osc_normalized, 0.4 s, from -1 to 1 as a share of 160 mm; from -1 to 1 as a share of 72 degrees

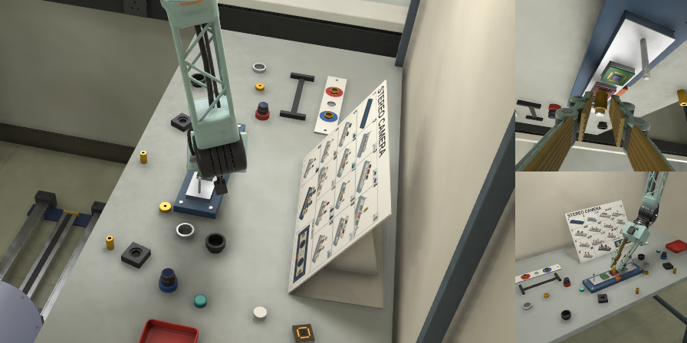R 645 294 871, -20 74 -64, -97 -25 1, 31. Base. Camera 889 -829 1851, -9 74 -67, 98 19 8

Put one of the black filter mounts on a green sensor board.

[-0.020, 0.032, 0.281, -0.044, 0.023, -0.002, 0.32, 0.000, 0.000, 0.000]
